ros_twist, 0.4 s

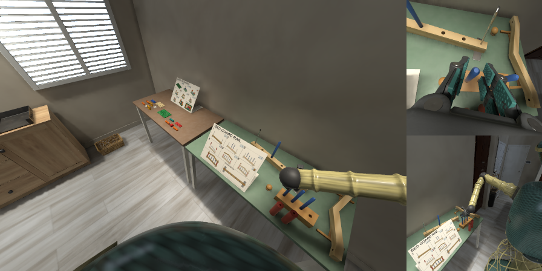R 635 -306 202, 48 -42 -77, -65 -76 1, 32. Base. Camera 128 28 883, 69 26 -68, 35 -94 0

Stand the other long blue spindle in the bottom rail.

twist: {linear: {x: 0.025, y: -0.025, z: -0.048}, angular: {x: 0.00, y: 0.00, z: 0.00}}
gripper: {position: 0.032}
cmd_vel: {linear: {x: 0.000, y: 0.000}, angular: {z: 0.000}}
